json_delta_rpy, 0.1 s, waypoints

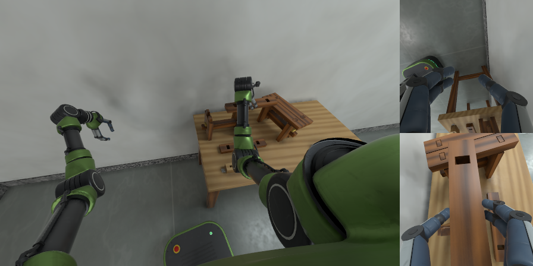R 637 -553 1026, -8 -57 -82, -99 14 0, 53, tips 0 -34 145, 12 35 146, -12 35 146. L 767 291 938, -4 -15 -99, 88 -47 4, 44, tips 0 31 146, 12 -29 147, -12 -31 147. Base. Camera 108 -27 1577, 59 -22 -78, -35 -94 0

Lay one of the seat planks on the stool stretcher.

{"right": {"position": {"x": -1.0, "y": -1.3, "z": 0.6}, "rotation": {"roll": 0.2, "pitch": 0.0, "yaw": -0.6}, "grip": 0.30, "thumb": {"thumb_x": 0.0, "thumb_y": 26.7, "thumb_z": -8.0}, "index": {"index_x": 0.0, "index_y": -22.0, "index_z": -5.0}, "middle": {"middle_x": 0.0, "middle_y": -23.0, "middle_z": -5.1}}, "left": {"position": {"x": -0.7, "y": -1.5, "z": 0.6}, "rotation": {"roll": -0.2, "pitch": 0.1, "yaw": -0.1}, "thumb": {"thumb_x": 0.0, "thumb_y": 0.3, "thumb_z": 0.0}, "index": {"index_x": 0.0, "index_y": 0.1, "index_z": -0.2}, "middle": {"middle_x": 0.0, "middle_y": 0.2, "middle_z": 0.1}}, "base": {"forward": 40.1, "left": 72.4, "turn_left": 0.0}}
